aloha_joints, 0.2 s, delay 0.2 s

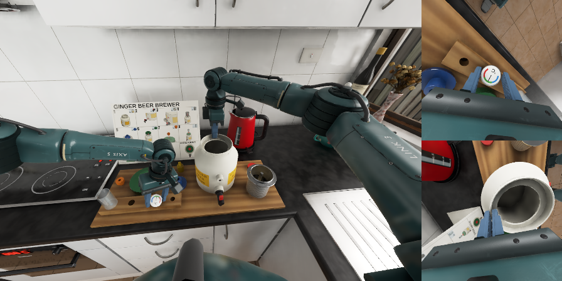R joints 97 14 -92 62 95 -91 -42, 573 -75 214, 3 1 -100, -100 0 -3, 5. L joints 95 26 -116 101 -87 84 -78, 403 154 64, -14 29 -95, -47 82 32, 46. Torso joints 494. Base. Camera 115 -9 535, 79 -9 -61, -11 -99 0
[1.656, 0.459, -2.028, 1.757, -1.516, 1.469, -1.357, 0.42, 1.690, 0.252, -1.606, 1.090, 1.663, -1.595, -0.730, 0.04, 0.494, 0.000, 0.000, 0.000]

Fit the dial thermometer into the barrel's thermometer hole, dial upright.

[1.660, 0.461, -2.026, 1.761, -1.514, 1.472, -1.356, 0.26, 1.688, 0.256, -1.608, 1.100, 1.657, -1.587, -0.724, 0.00, 0.494, 0.000, 0.000, 0.000]
